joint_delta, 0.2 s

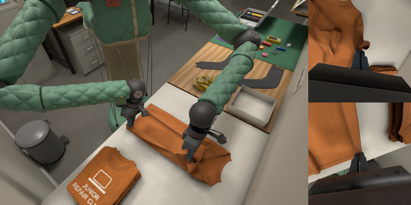R joints 70 40 -101 124 54 -94 57, 574 -131 853, 15 -25 -96, 49 -82 29, 5. L joints 66 31 -77 94 63 -75 93, 850 34 923, 22 -18 -96, 50 -82 27, 2. Torso joints 772. Base. Camera 1057 -200 1586, -60 24 -77, 37 93 0

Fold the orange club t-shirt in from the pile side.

R502476485502481468528502 L472543517550463530574498 B500500500
